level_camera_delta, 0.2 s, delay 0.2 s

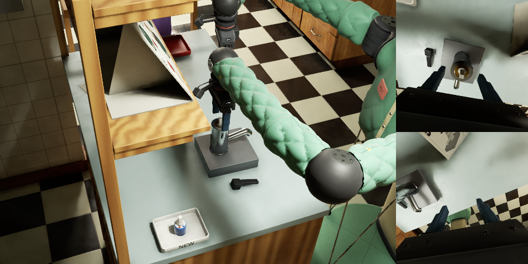R 95 952 1393, 0 100 0, -14 0 99, 66. L 79 1011 1150, 0 100 0, -30 0 95, 76. Base. Camera 1185, 1 68 73, 100 -1 0

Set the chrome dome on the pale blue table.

R500500500 L500531500 B500500500
